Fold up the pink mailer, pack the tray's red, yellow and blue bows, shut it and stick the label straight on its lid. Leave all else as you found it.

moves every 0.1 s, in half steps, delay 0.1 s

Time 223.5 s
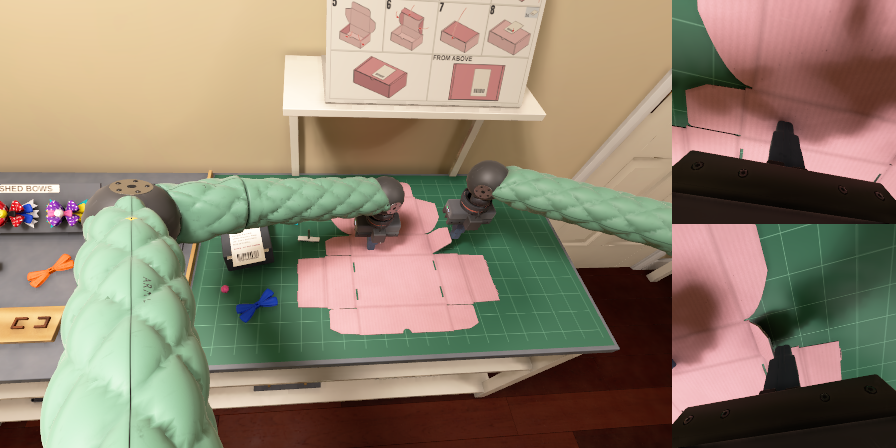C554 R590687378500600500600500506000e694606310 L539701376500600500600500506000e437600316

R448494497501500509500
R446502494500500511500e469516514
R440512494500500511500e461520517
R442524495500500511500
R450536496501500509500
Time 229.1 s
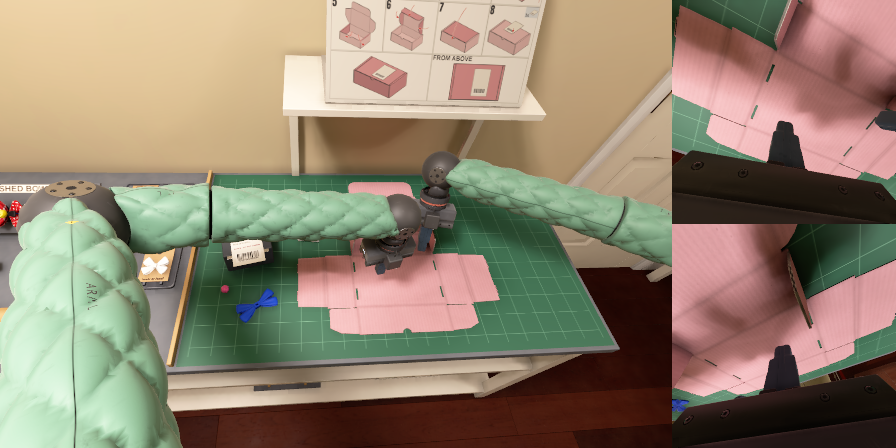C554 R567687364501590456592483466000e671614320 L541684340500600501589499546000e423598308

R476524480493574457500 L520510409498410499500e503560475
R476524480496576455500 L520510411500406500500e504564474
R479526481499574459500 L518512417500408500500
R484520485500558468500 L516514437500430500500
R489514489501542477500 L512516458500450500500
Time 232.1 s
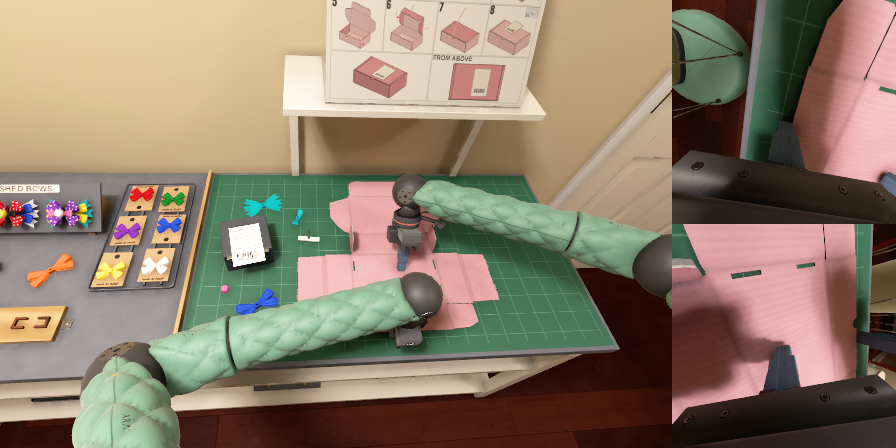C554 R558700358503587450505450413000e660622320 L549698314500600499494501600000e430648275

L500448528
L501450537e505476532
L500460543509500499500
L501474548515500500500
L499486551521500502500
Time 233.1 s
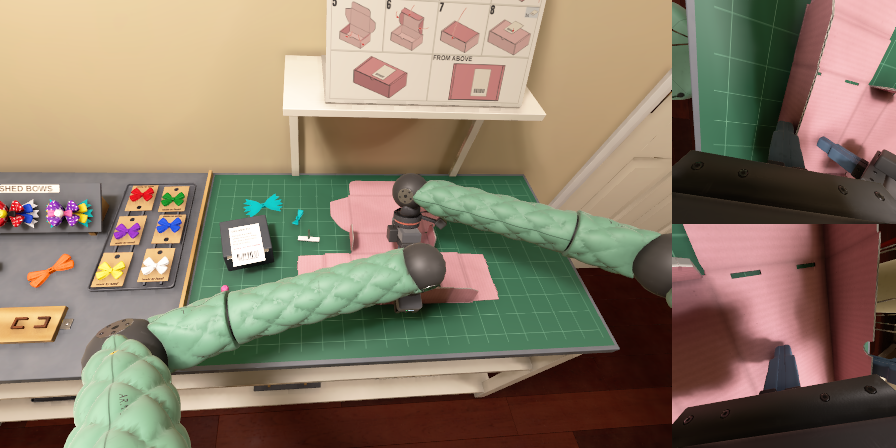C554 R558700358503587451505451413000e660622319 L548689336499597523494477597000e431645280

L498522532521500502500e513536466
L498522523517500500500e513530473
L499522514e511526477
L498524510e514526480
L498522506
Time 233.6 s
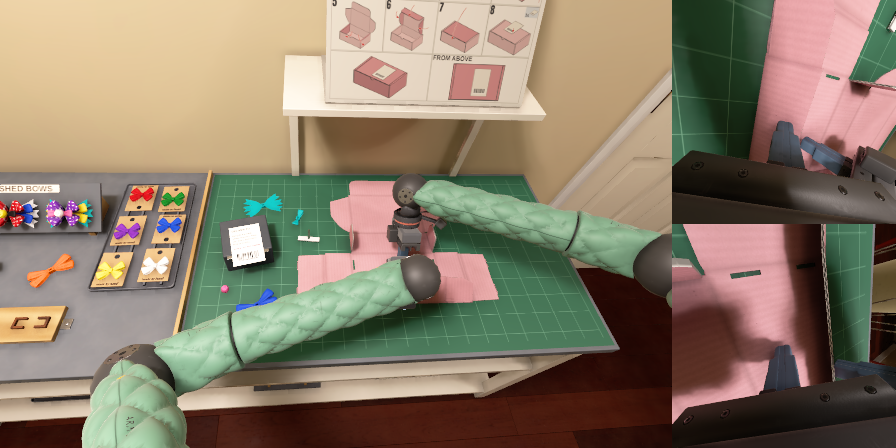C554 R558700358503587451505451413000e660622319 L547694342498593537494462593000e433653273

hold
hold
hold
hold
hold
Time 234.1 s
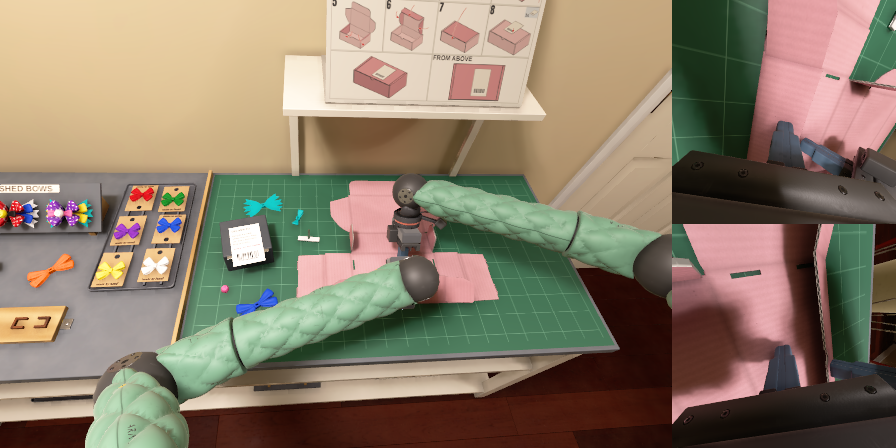C554 R558700358503587451505451413000e660623320 L547695343498592538494462592000e433653272

hold
hold
L499512497
hold
L500510496
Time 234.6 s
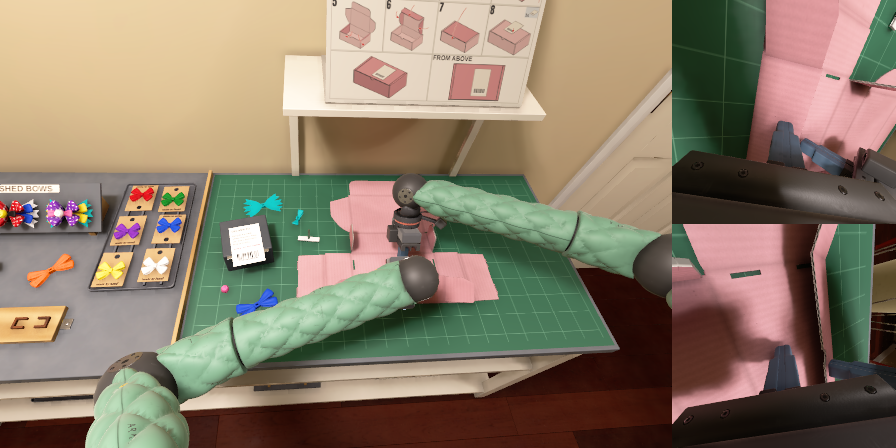C554 R558700358503587451505451413000e660623320 L547695343498592538494462592000e433653272

L500496485e510516487
L498478471497500501517e515532467
L487452450e513542445
R502506490500500500500 L471430437497500503539e495524453
R507490488504500500500 L443432437493506508500e463492473
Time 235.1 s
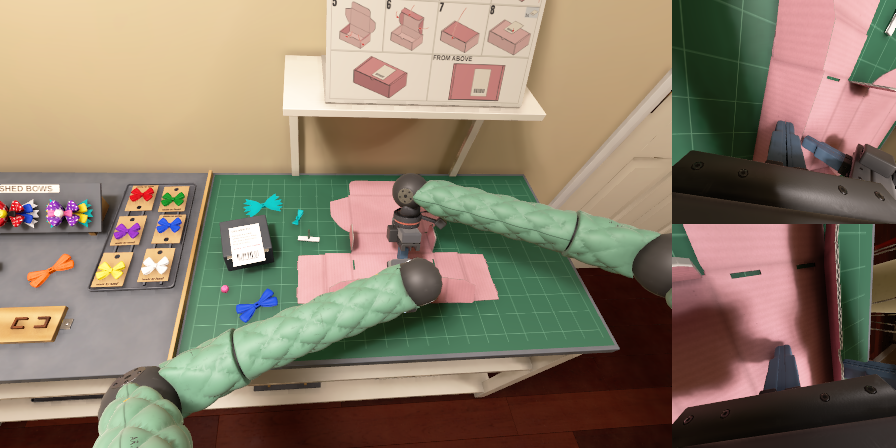C554 R558700358503587451505451413000e661622319 L546688336498593537495463593021e434660262

R512470485513500501510 L416452450486512514523e436462492
R526438482523498502500 L394476463479520522500e423446498
R541414477533496504523 L387492471474524528500e425440501
R566418463539494505500 L404498477477522525500e441448503
R584440449540490503519 L434498483485514518500e461464502
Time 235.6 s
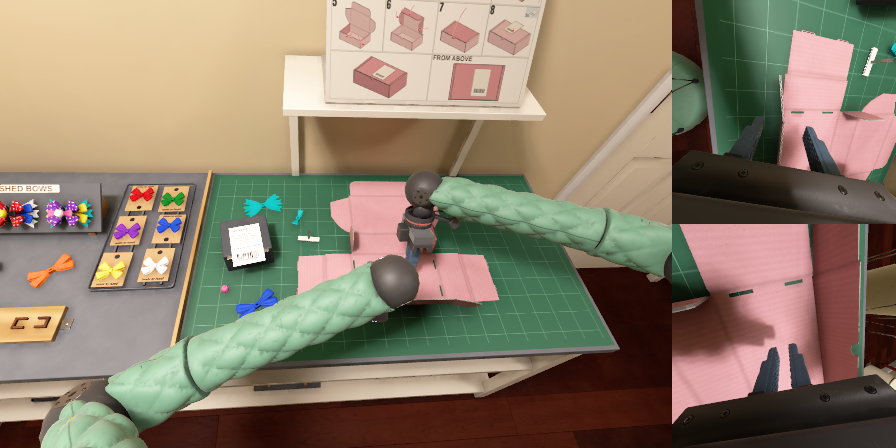C554 R565687354502595468508468405023e679614315 L522680326487596524514478597055e416648260

R597458439541486499500 L465498491490508509500
R597472433541482494513e602460443
R596490426539478487500e588466444 L498500499499500502500
R587500425538476480500e569478450
R569504433531480482500e550486459
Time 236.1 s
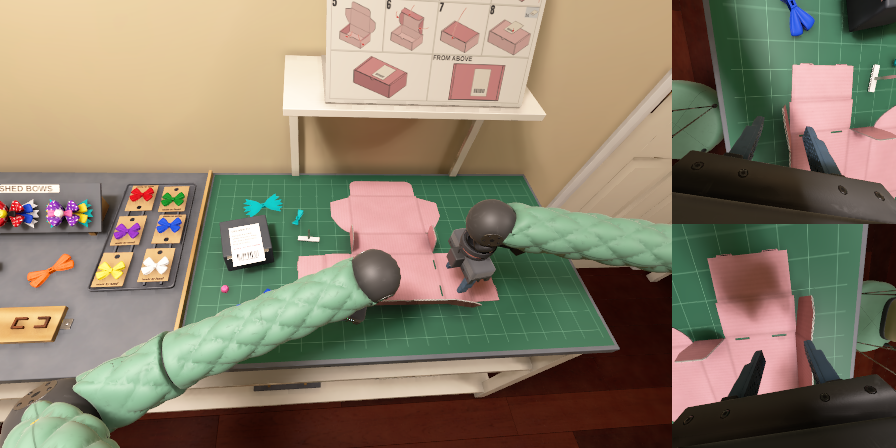C554 R589679338508599506523504403055e706604300 L515680324482597519520485597055e413645260

R546500454522488487500
R522500476512494492500 L500498500
hold
hold
hold
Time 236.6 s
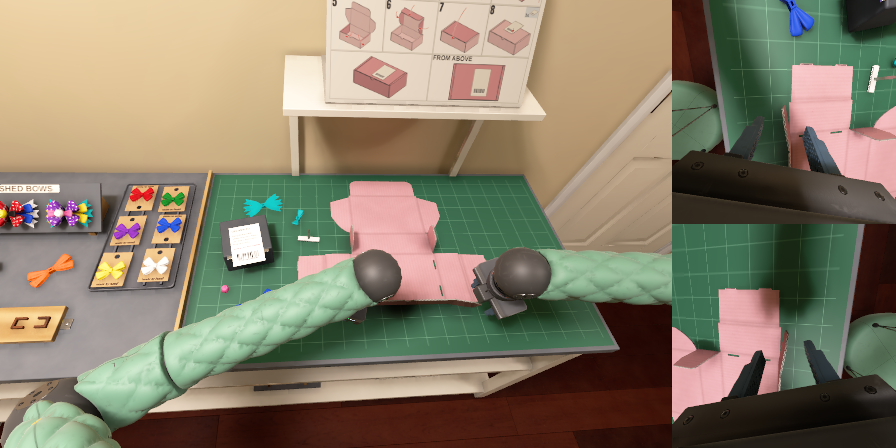C554 R598680329515596522532516407055e711603296 L516680324482597519520485597055e413645260

hold
hold
hold
R501500498 L500498496
hold
L499498497
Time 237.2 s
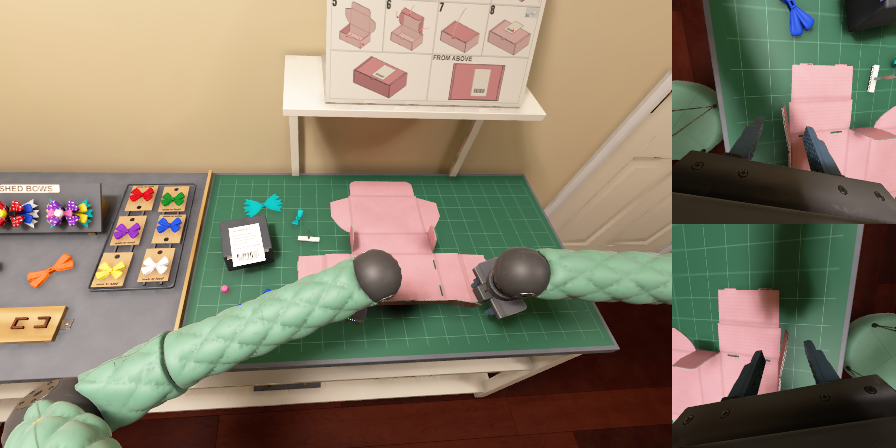C554 R598680329516596521532516406055e711603296 L516680324482597519520485597055e413646260

hold
hold
R498524495513502501495 L497524503513502501495
R496550494523502501478 L494546510523504501478
R498554499519502501500 L493552512519504501500
R499540513508500501478e489516500 L496540516508502501460
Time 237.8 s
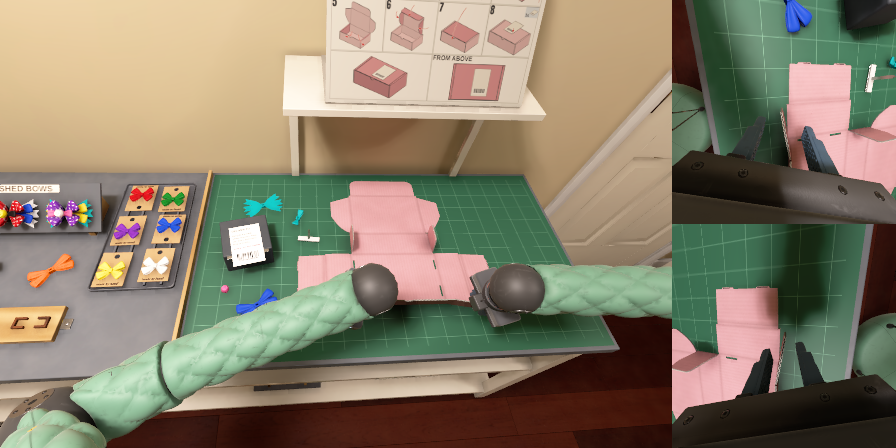C554 R598689329515594532530526408022e710609294 L515689326482594530522474594023e411646256

R500522522 L500522522502502501500
R499504525501496498488 L501504526500504500488
R495494528499490497500 L502494527499510502500e503488525
R494498526498478493500 L502498522498520506500e501484530
R488498530499454487500 L506496528499544514500e497472542
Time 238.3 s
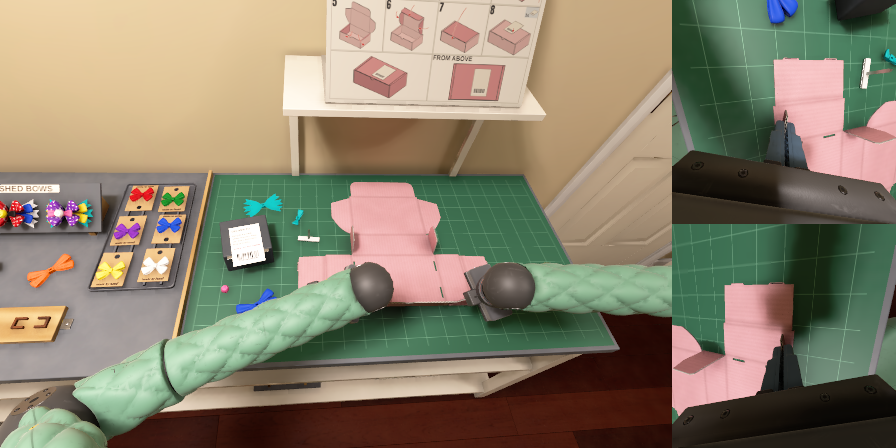C554 R597689336515593533537526411002e709607296 L515690332483593532529474592002e412645259

R481496533500430478500e483466538 L513494533500570522500e493460551
R474494533501414475500e480456541 L524492533499586525500e493450557
R468496528501408475500e480454541 L530494529498592527500e495448558
R463496522501406475500e475454542 L536494523500592528500e498450555
R460498514504406474500e472456543 L539496515501592526500e500452549
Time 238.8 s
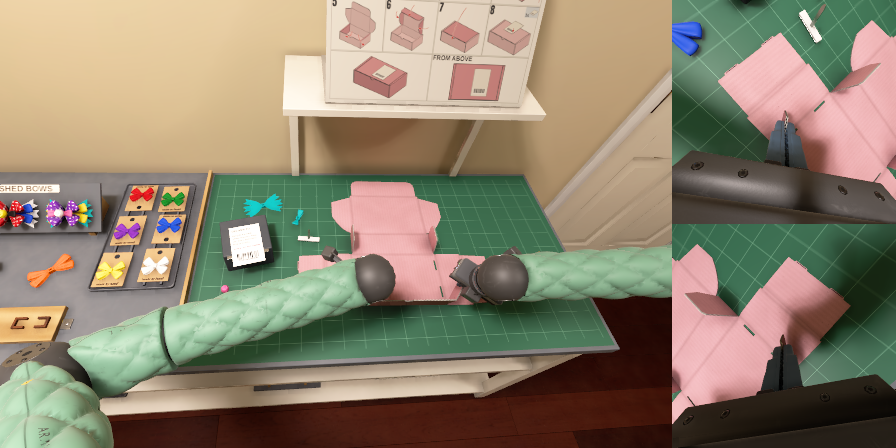C554 R589687344504591541595509470002e705595306 L522688341492591541592491539002e409632273

R457500507504406474500e469456541 L542498508502594527500e503452548
R455502500503406475500e466454543 L543500500501594526500e503452546
R456504491501406475500e464450544 L543502493501594526500e505452547
R459506484501406475500e461448545 L542504486501592526500e508454546
R462508477502406473500e457444545 L538506479501594526500e510452547
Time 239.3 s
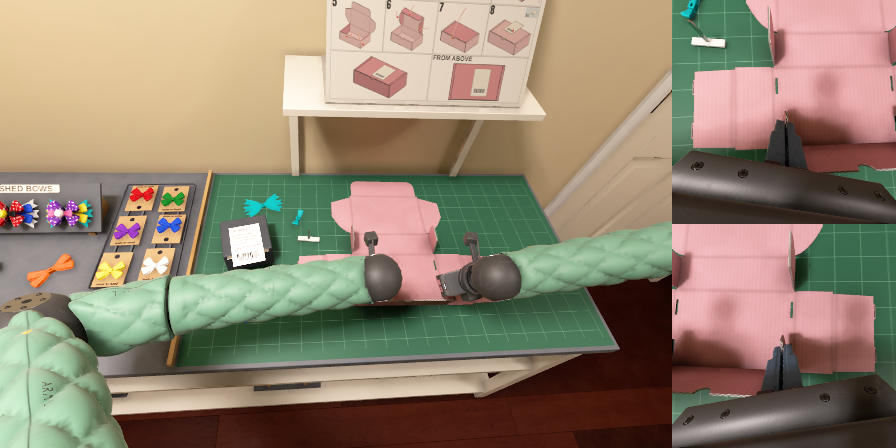C554 R579687343491591541589489544002e697582317 L532688341506591542593511464002e410619285

R466510472502406473500e450440545 L536508473500594528500e512452546
R473512466502406473500e446434545 L530510467500592528500e513452544
R479512466501414475500e441434546 L522510466499586525500e516452543
R490510477501444481500e453456533 L511508477499556519500
Re476482517
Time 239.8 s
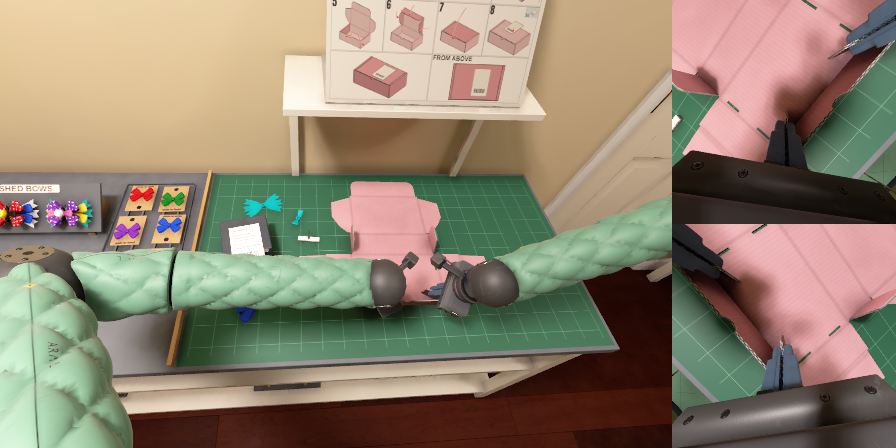C554 R572689336481593532531475592002e686566326 L540689334517593533538525411002e411607294

hold
R503504499500500496500 L499502497
hold
hold
hold
R501502503501506498500 L497500501499492502500
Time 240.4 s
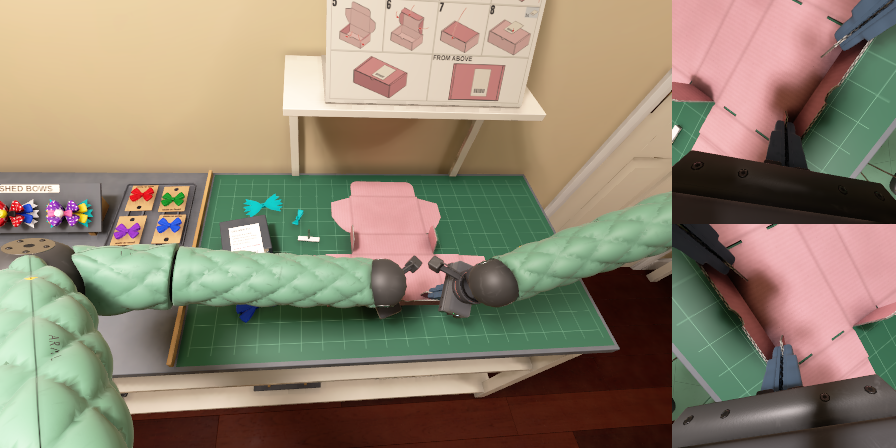C554 R572689336481593532530475592002e686566326 L540689334516593533538525411002e411606294

R508500514500534506500 L491498512500466494500
R514496525499564514500e528554477 L483494521501436486500
R521494528499578519500e536564469 L477494525501420481500
R527496525501580520500e534562468 L472494523502418479500
R531496521500582522500e530560467 L469494518502418479500
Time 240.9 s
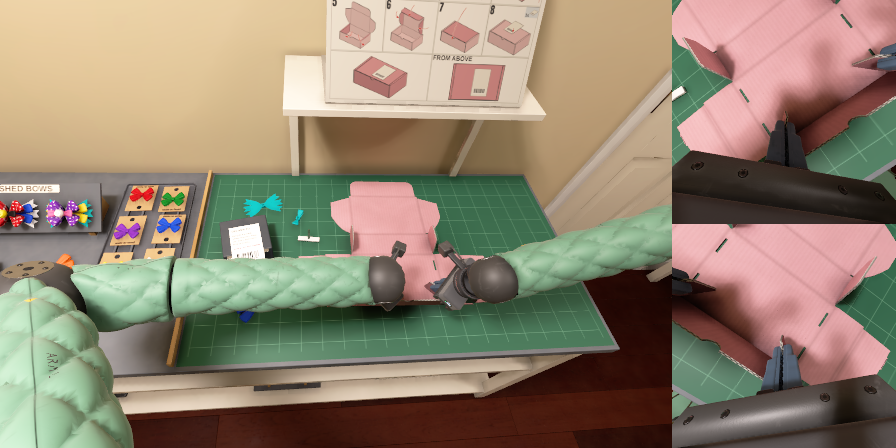C554 R577688342488591540579485559002e694577320 L535688340509591540584515448002e410615287

R534496518500584522500e530556467 L464496514502416479500
R536498512500582522500e526554467 L462496509502416479500
R536500508500576522500e521548469 L464498505502422479500
R525500503501550513500e512532481 L476500501501450487500
R509502499500518504500
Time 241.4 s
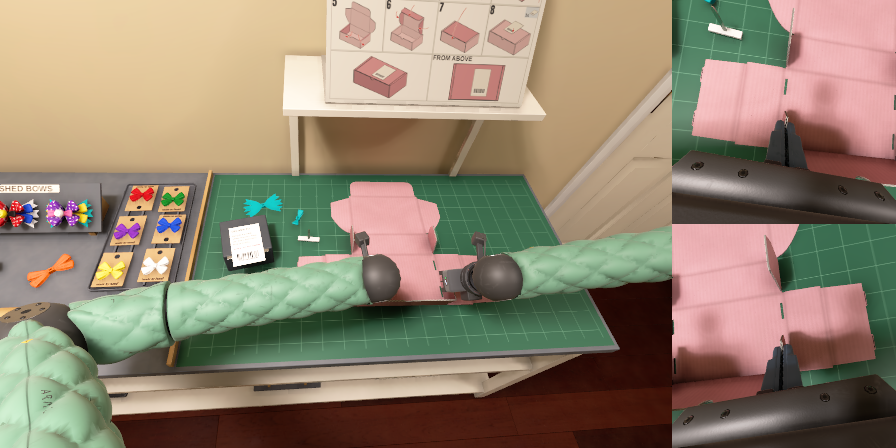C554 R584687345498590543600500505002e701589311 L527687342498590543600500504002e409625279

L498500499500496500500
hold
hold
R501500498500500500540 L501500498502500501520
R501500498500500500540
R501500498500500500540
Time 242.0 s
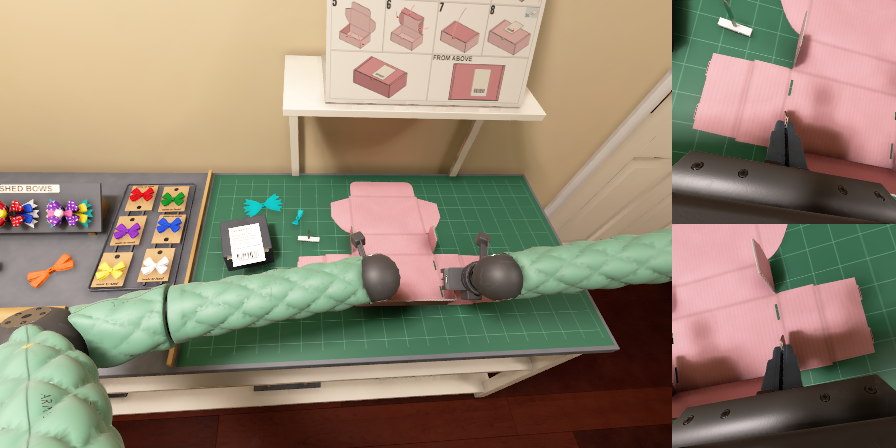C554 R584687345498590543600500504003e701589311 L527688342498590543600500504017e409626279

R501500498502500501532
hold
L499496497
hold
hold
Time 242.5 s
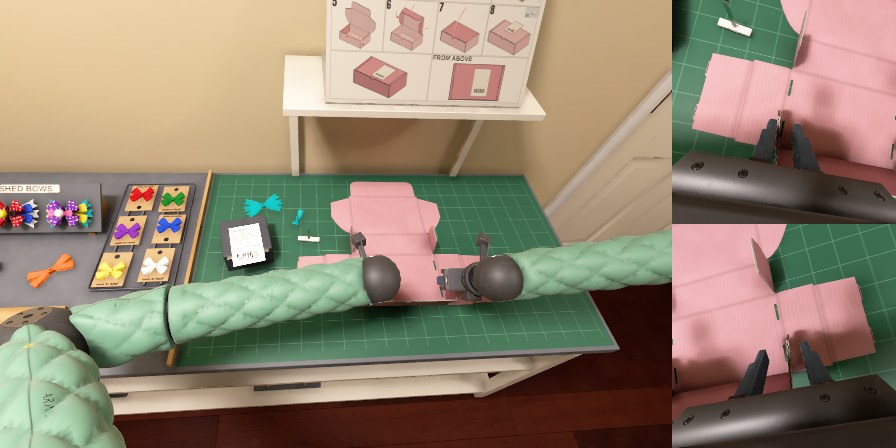C554 R585688345498590543600500504044e701589311 L527688342498590543600500505022e409626279

R499500502503500499500 L500492500
R498506521519500501500 L500456500
R497514540536500501500 L499422502500500500512e496470522
R497520546545500500500 L499438519
R497520546544500502500e482544497 L498474542494500500514
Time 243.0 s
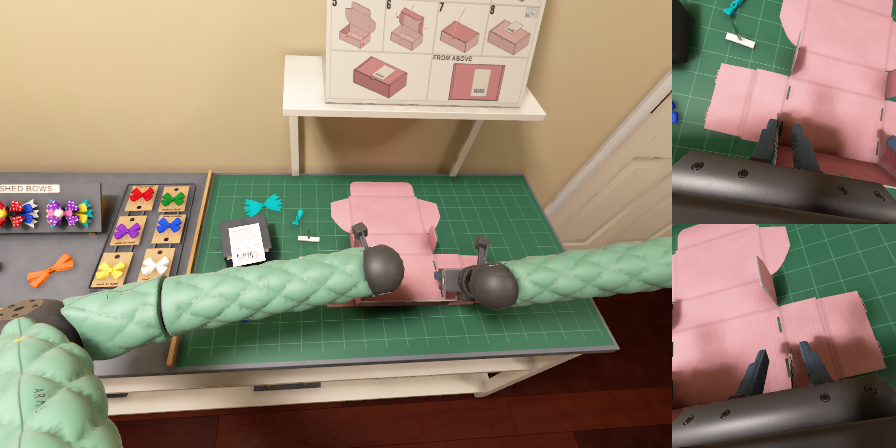C554 R584691352498579561600500504044e700596310 L527677344498590543600500505022e408621281

R498518533529500503500 L499498564475500499500
R498514521513500501500 L496498576453500499515
R500514515 L497500563432500497500e560498560
R500508517 L497496551417500498500
R500506517 L502498539412500496500
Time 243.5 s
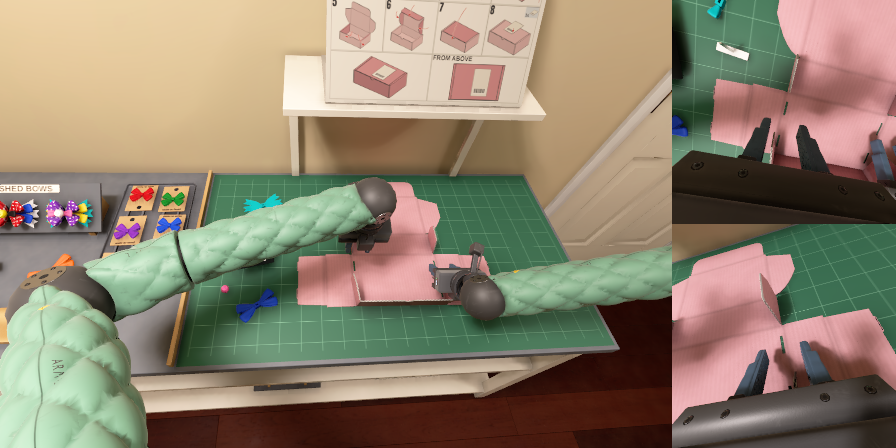C554 R584695359497571570600500504044e698600310 L526677360499600498600501505037e419619294

R500506517 L502494544407500496500e610496582
R499508513 L500506543415500497500e610474586
R500508506 L499510547426500497500e611454589
R499510502 L496516550436500499500e620454583
L496516548447500499500e627468571
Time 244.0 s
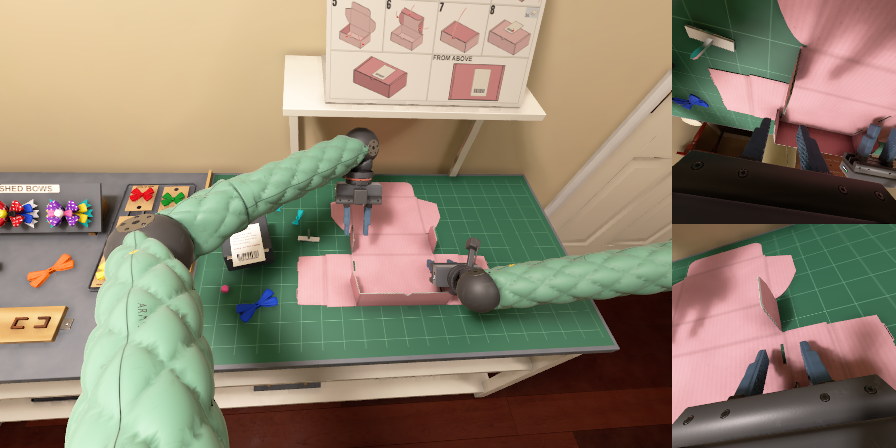C554 R584697362497571570600500504044e697600311 L526680373503573431600500504037e445611315

R499506497 L497516542458500498500e627478558
L498510527475500499500e597486538
hold
hold
L495498496
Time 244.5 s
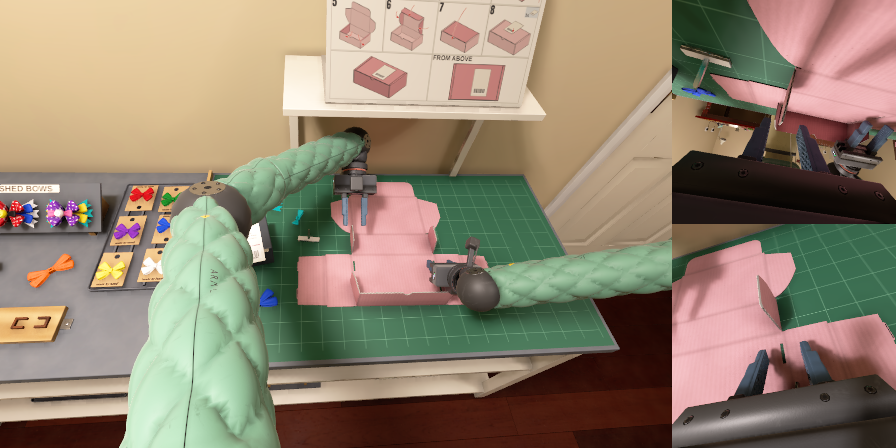C554 R584697362497572569600500504044e696600311 L525682380504557418600500504037e460607322

L497500497502500501496
L499526497e539504511
L500560496500500500492e557504514
L501562496e562512511
L501546496e555520507
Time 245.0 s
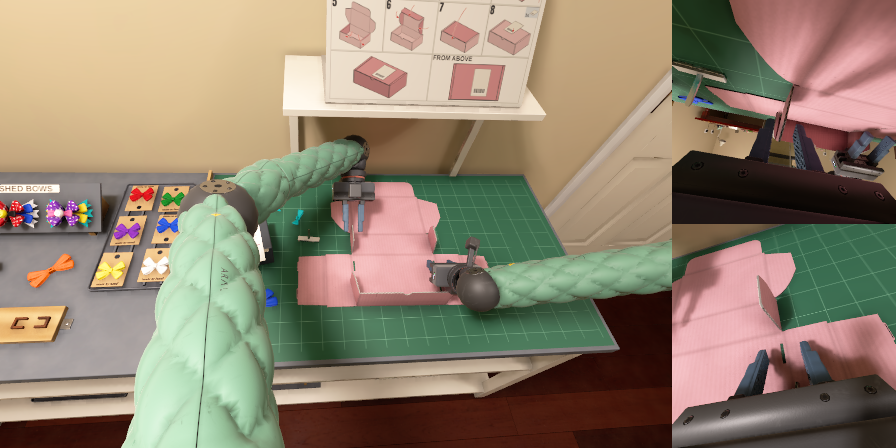C554 R584697362497572569600500504044e697600311 L526693379504557418600500504027e465607324

L499524497
L497508497500500500473
hold
hold
hold
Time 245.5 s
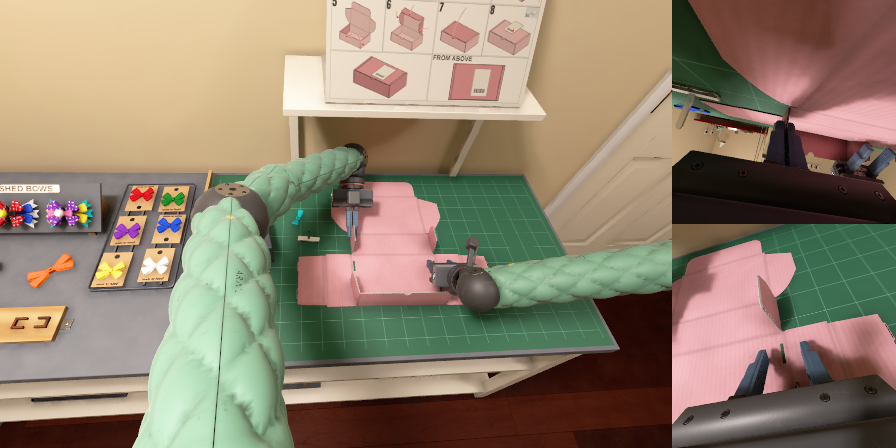C554 R584697362497572569600500504044e697600311 L525695379504557418600500504002e467609324

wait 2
L500496496503500499500
L500494494511500500500
L499490491522500500500
L499486487538500502500
L498480482553500501500
L498478478564502501500e398448480
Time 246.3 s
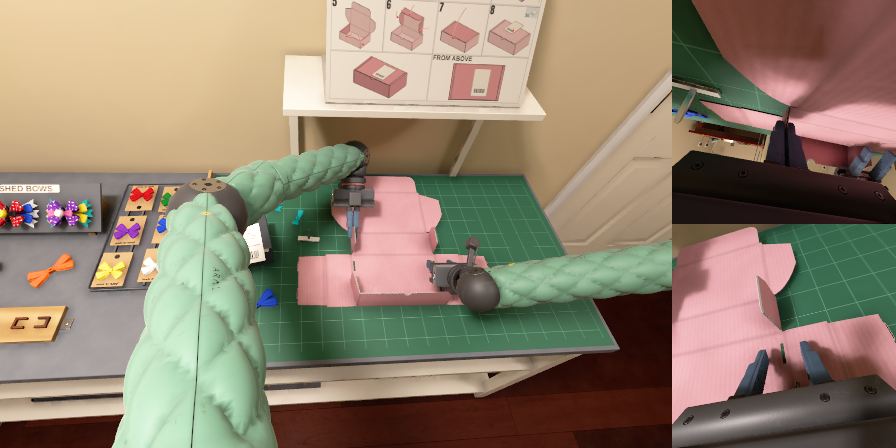C554 R584697362497572569600500505044e697600311 L525693378503573431600501505002e450602321

L499478476568502501500e401448474
L500482472570502502500e411456470
L501484470572502502500e419466466
L502488468570502502500e433474467
L502494468568502501500
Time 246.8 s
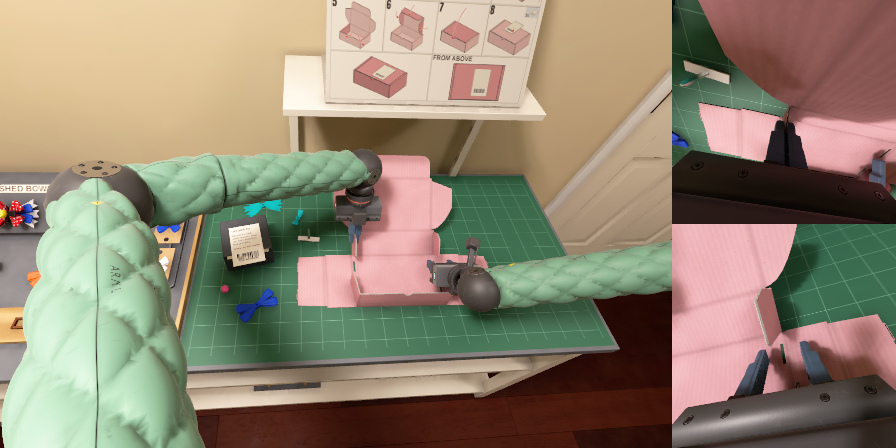C554 R584697362496572569600500505044e697600311 L526689372500599488600501505002e425589312

L499500470564502501500
L501504470566502502500
L502506473559502502500
L501510477552502503500
R499502497 L500512483538502502500e498536484
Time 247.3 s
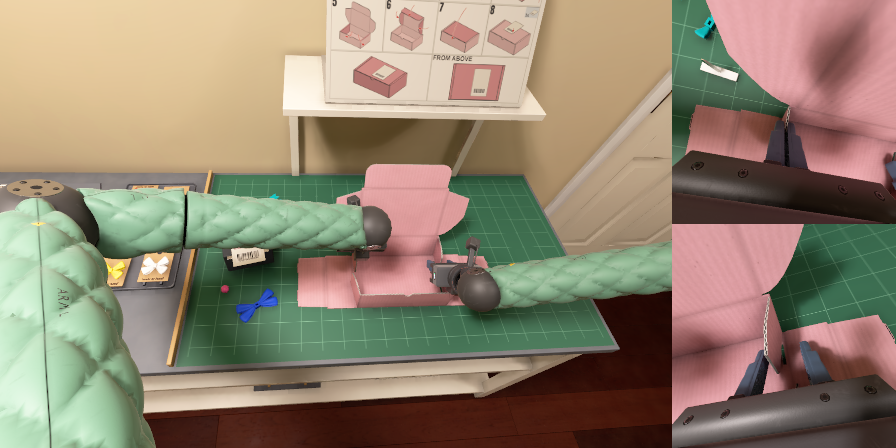C554 R584697362496572569600500505044e697600311 L526689364498590544600500505002e415595303

R500498496 L500512489525500501500e505526493
R500498494 L500510496513500501500
hold
hold
R499500497
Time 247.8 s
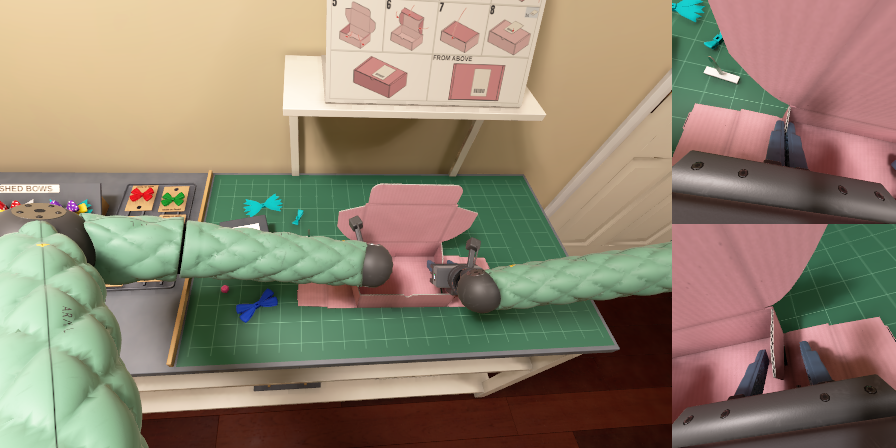C554 R584696361497571570600500504044e697600310 L526690362498581559600499504002e414598301

R499500497502500501478
R500498496
R498498493503500499460
R498498493503500499460
R500498496502500501460
hold
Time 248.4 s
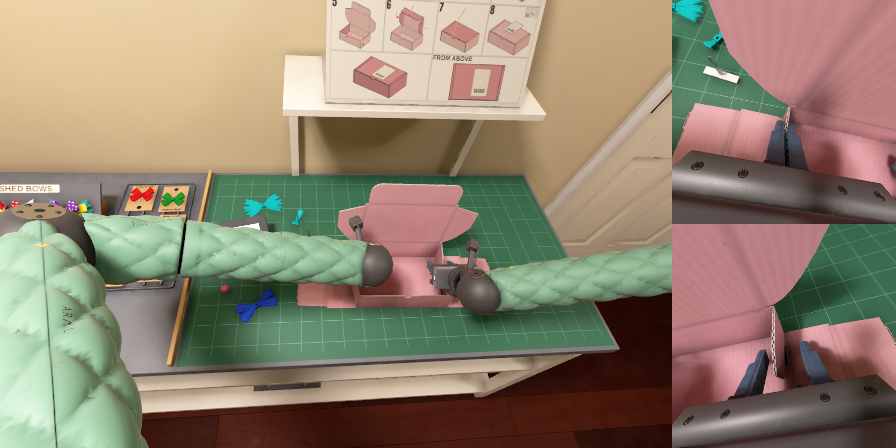C554 R584696361497571570600500504026e697600310 L526690362498581559600499504002e415598301

R501500498502500501464
hold
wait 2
L496508500499500502525
hold
hold
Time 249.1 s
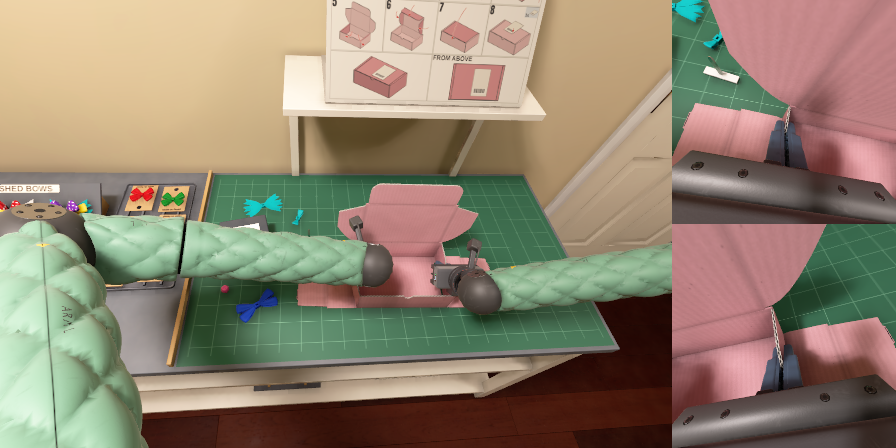C554 R584696361497571570600500504002e697600310 L526690362498581559600500504002e415598301

L497506501
hold
hold
L499494497498500499500
L499458491487500499500
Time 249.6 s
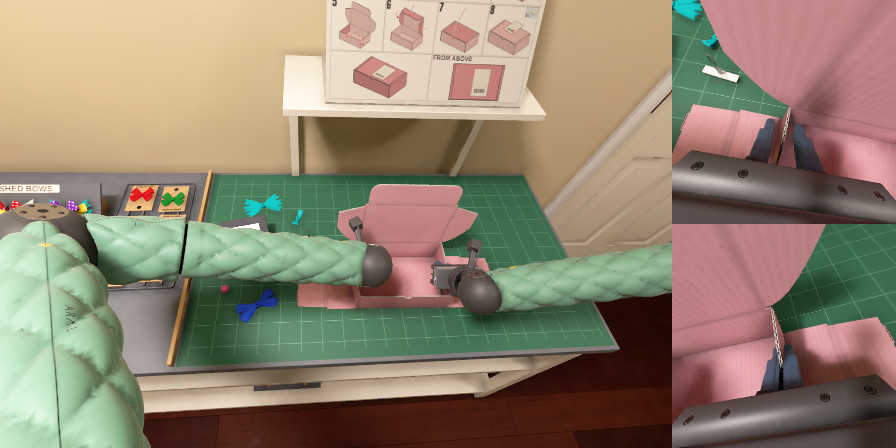C554 R584696361497571570600500504002e697600310 L526691363498581559600500504027e415598301

L500414485472500500490e488436515
L486416480466500500500e483430511
L469454475466500500481e474452494
R499500497 L435488468460500499500e462464477
L405498463451500498494e448460463
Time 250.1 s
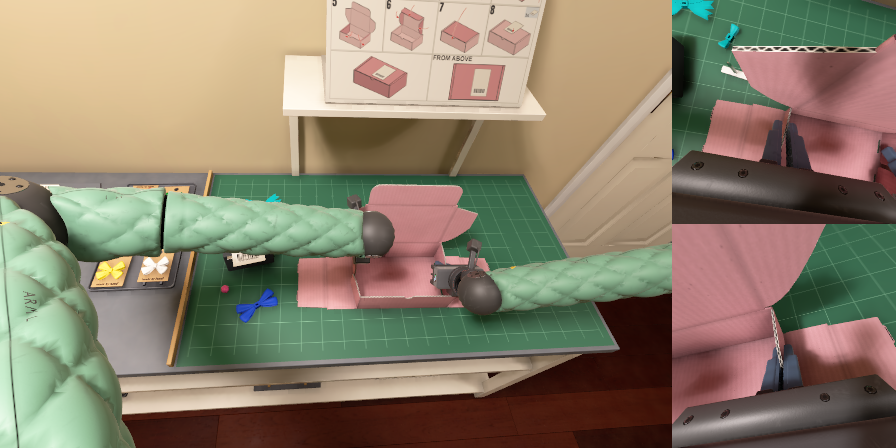C554 R584696361497571570600500504002e697600310 L522678358498593537600500504006e407584300

L390516463451500498500e445472455
L384534472458500498500e455488457
L394556480470500499500e466506461
L404570488481500499500e474516466
L428566491491500501500
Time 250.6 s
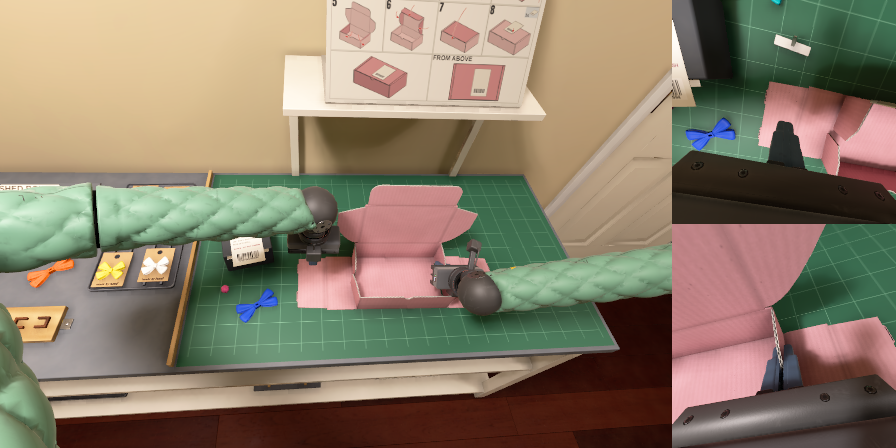C554 R584696361497571570600500504002e697600310 L492689351500600501600500503000e395581287

L455548495
L478528496
hold
hold
hold
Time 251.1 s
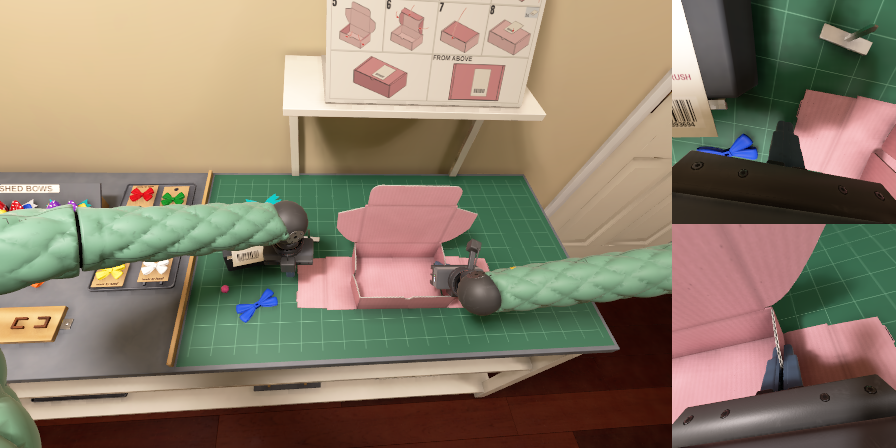C554 R583696361497571570600500504002e697600310 L485696350500600500600500504000e393583285

hold
hold
hold
L504496501
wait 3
L505514493
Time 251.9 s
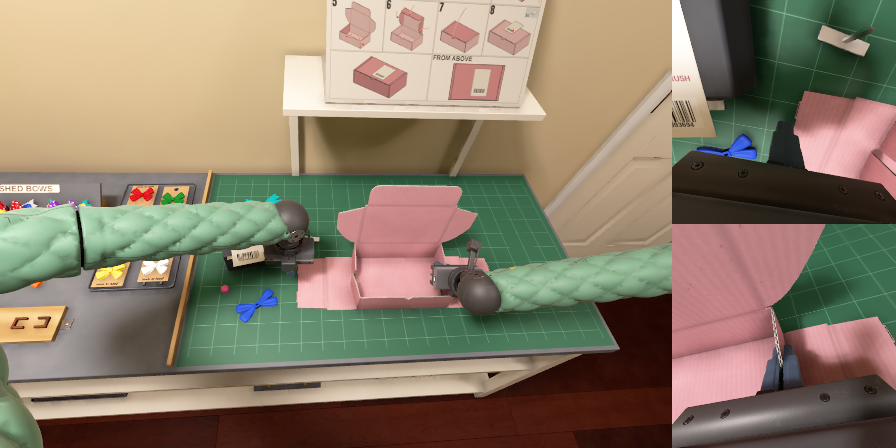C554 R583696361497571570600500504002e697600310 L486696351500600500600500504000e393583285

L506530490500498500500
L508530490
L508516497
L511506498
L516500498
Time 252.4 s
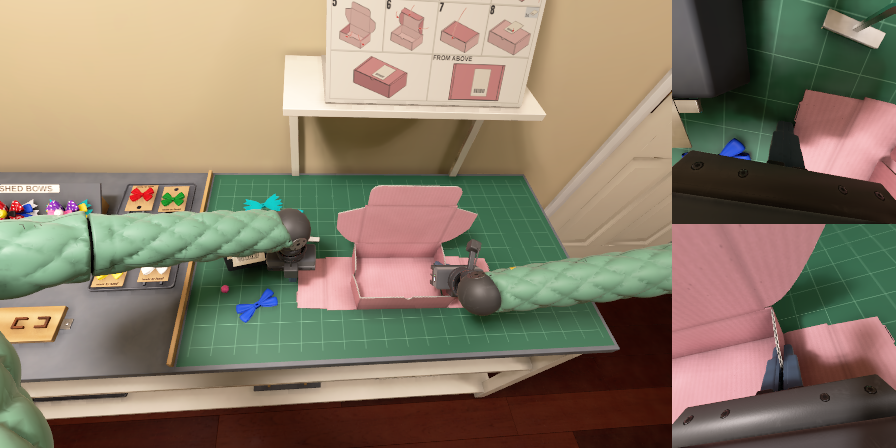C554 R583696361497571570600500504002e697600310 L487702349500600500600500505000e395587286

L516500498
L511498498
L511486498
L513472499500500496500
L518458498501500487500e494486498
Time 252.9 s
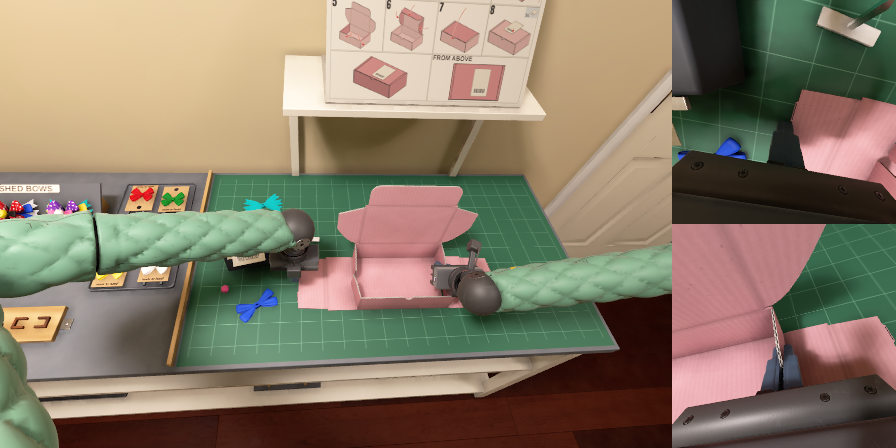C554 R584696361497571570600500504002e698600310 L488700349499600500600501505000e395586286

L522454498502500479500
L529458498500500466500
L533466498503502454500
R494500498 L539484500506500446500
L540500501510500448500
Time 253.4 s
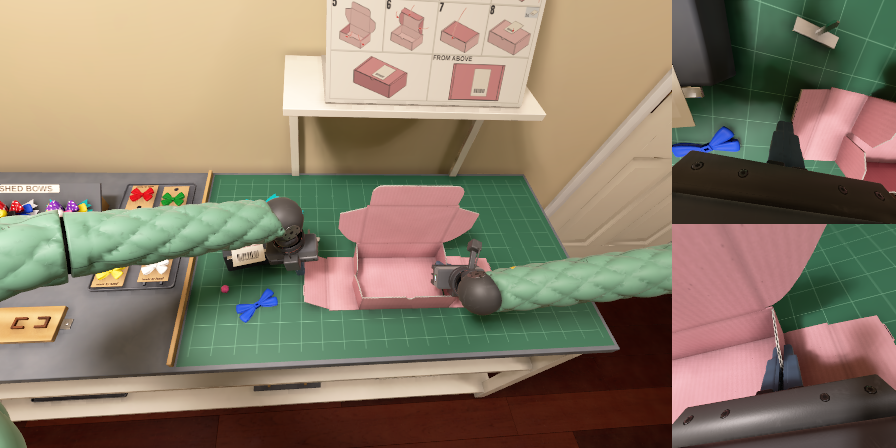C554 R584696361498571570600500503003e697600310 L493691350525597501597475504000e388586277

L539508505514498458500e491532473
L532502506518496475500
L530484505522496504500e509494516
L529468503525494529500e521480540
L534456507527492545500
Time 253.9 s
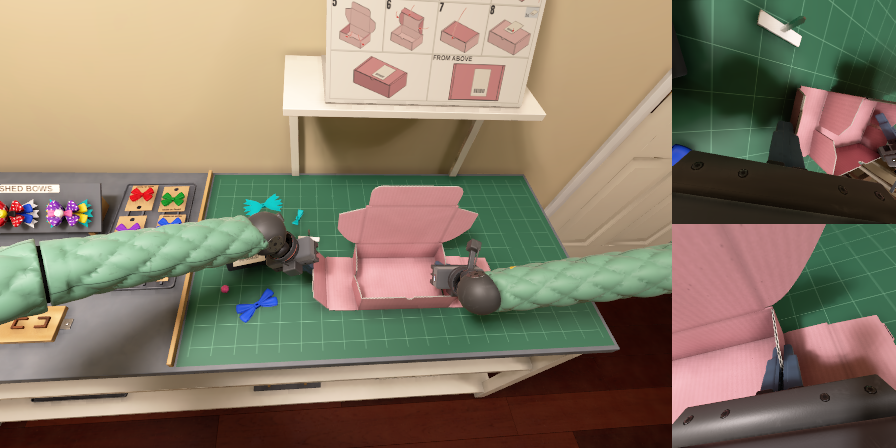C554 R584696361498571570600500504003e697600310 L502689351538591518592461501000e387587275

L544452509533488552500
L551450511540488552500
L563450514544490541500
L566458513542492525510e565526564
L565470510539496511500e556530548
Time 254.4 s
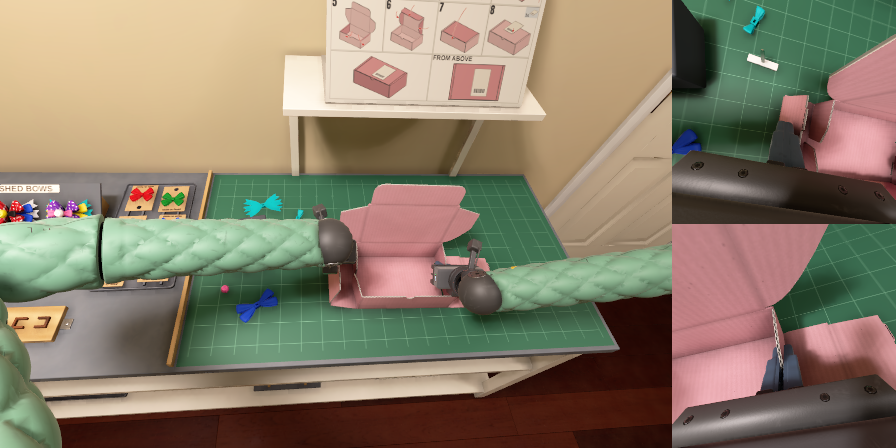C554 R584696361497571570600501504003e698600310 L515679354499588548600498504000e401590291

L562482507535500505532e552534537
L552494503521500502500e546532531
L547504501508500501526e542526529
L538512502e537522525
L534520500500500500509e534520522
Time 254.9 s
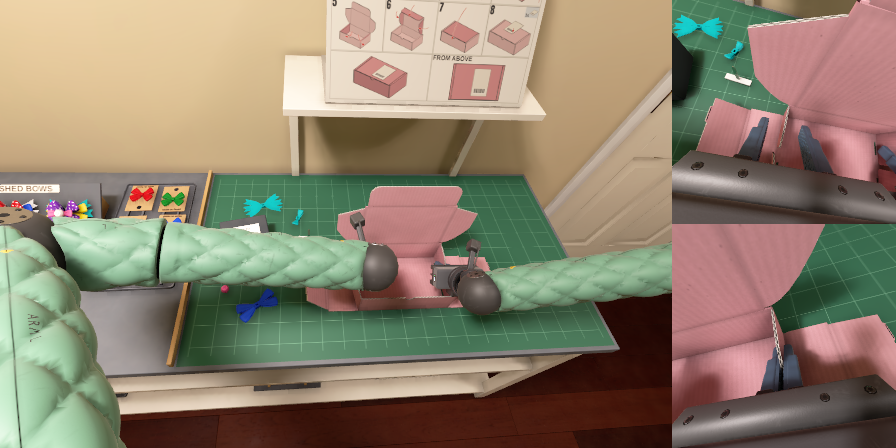C554 R584696361497571570600500504002e697600310 L527678356497579561600500504054e412597299

L524532499e529526514
L516542498500500500496e525528508
L505550498496500500500e517524505
L499548497490500498485e512516503
L493548497487500499500
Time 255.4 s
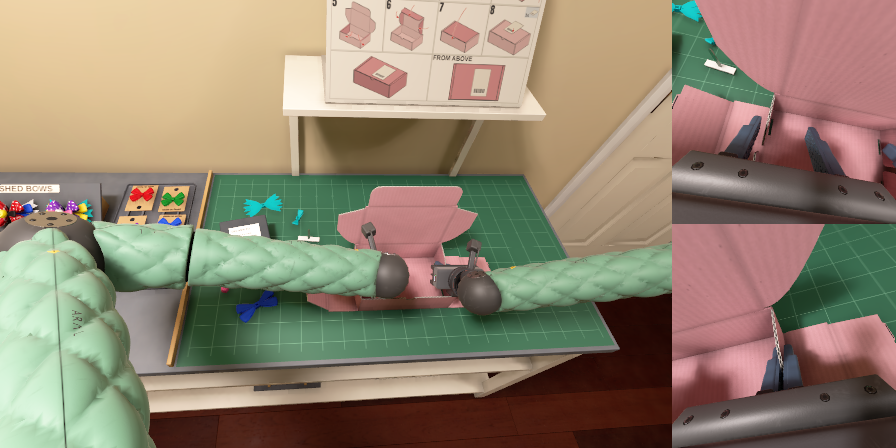C554 R584696361497571570600500504002e697600310 L532688356497581559600500504049e417603301

L488540497489500500489
L484528498492500499500
L480516496496500499491
L480504496498500499500
L480496496500500500495
